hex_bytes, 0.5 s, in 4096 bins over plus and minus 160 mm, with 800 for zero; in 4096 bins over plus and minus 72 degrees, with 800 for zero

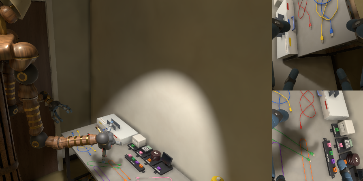R -143 1039 1468, 5 63 78, 99 7 -12, 163, tips 0 -93 179, 146 0 158, 0 89 179, -146 0 158. L -612 1126 1966, 74 61 -27, -47 19 -86, 162, tips 0 93 179, 89 0 179, 0 -89 179, -89 0 179. Base. Camera 1277, 2 38 92, 100 -6 0

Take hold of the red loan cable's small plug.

7AA7A69047C27967585578008A78018008008008007277FF80080080094B7AF9BA7FF7B0A2258F80074B80171D8007FF8008E37FF8E28007FF800800800
